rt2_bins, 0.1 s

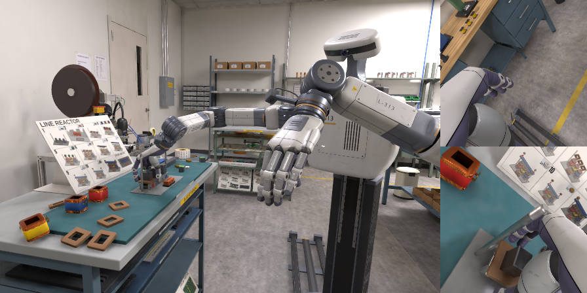R 527 -563 913, -1 -1 -100, 51 -86 0, 66, tips 15 6 125, 24 87 126, 6 87 126, -10 41 64, -22 39 59. L 645 73 1059, 0 0 -100, -100 0 0, 96, tips 15 12 123, 21 -106 124, 4 -106 125, -13 -107 122, -28 -104 102. Base. Camera 1085 316 1223, -73 -66 -18, -68 74 2

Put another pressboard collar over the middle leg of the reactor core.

0 128 128 138 128 128 128 79 128 128 128 128 128 128 128 128 128 128 128 128 128 128 128 128 128 128 128 128 128 0 128 128 128 128 128 128 128 128 128 128 128 128 128 128 128 128 128 128
